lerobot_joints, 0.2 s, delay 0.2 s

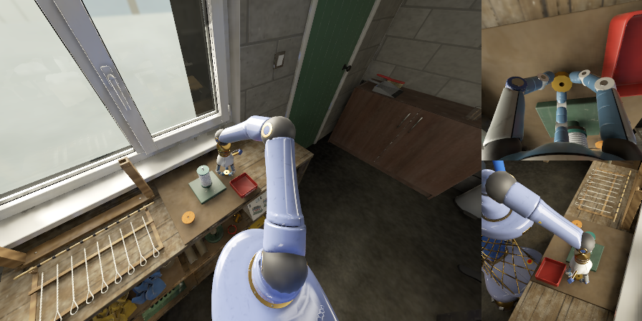R joints 24 53 39 89 -39 52 -132, 582 16 33, 0 0 -100, -95 33 0, 27, tips 0 -22 146, 19 12 146, -19 11 146. Torso joints 519. Base. Camera 16 125 743, 64 -22 -73, -32 -95 0
{"j1.pos": 24.0, "j2.pos": 52.9, "j3.pos": 39.0, "j4.pos": 89.1, "j5.pos": -39.2, "j6.pos": 52.3, "j7.pos": -132.4, "grip.pos": 19, "thumb_x.pos": 0.0, "thumb_y.pos": -21.6, "thumb_z.pos": 146.2, "index_x.pos": 18.6, "index_y.pos": 11.6, "index_z.pos": 146.1, "middle_x.pos": -18.7, "middle_y.pos": 10.6, "middle_z.pos": 145.6, "t1.pos": 519.0, "forward.pos": 0.0, "left.pos": 0.0, "turn_left.pos": 0.0}

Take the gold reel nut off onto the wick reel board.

{"j1.pos": 23.9, "j2.pos": 52.8, "j3.pos": 38.9, "j4.pos": 89.0, "j5.pos": -39.0, "j6.pos": 52.4, "j7.pos": -132.0, "grip.pos": 24, "thumb_x.pos": 0.0, "thumb_y.pos": -25.5, "thumb_z.pos": 146.2, "index_x.pos": 21.6, "index_y.pos": 13.7, "index_z.pos": 146.3, "middle_x.pos": -22.1, "middle_y.pos": 12.6, "middle_z.pos": 145.8, "t1.pos": 519.0, "forward.pos": 0.0, "left.pos": 0.0, "turn_left.pos": 0.0}
